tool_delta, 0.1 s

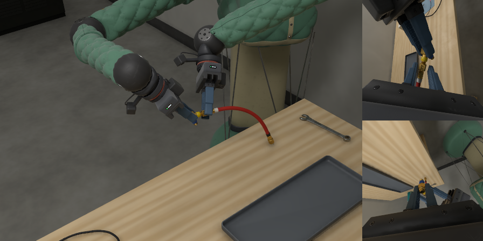R -10 670 916, 62 76 20, -31 0 95, 15. L 33 677 931, -8 58 -81, -20 78 59, 27. Camera 1663, -3 60 80, 100 5 0

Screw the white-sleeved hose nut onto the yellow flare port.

R500500500500500500485 L502499500456501484500
